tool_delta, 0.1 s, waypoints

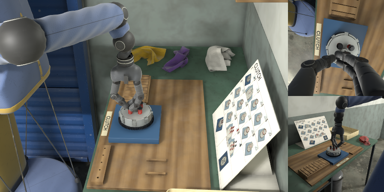R -84 878 1262, 1 100 0, 100 -1 2, 0, tips 0 -12 176, 15 5 175, -15 11 177. Base. Camera 1805, -2 56 83, 100 3 0

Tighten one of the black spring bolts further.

R498502492500500465514t500494501i500515504m500506501 B500500500
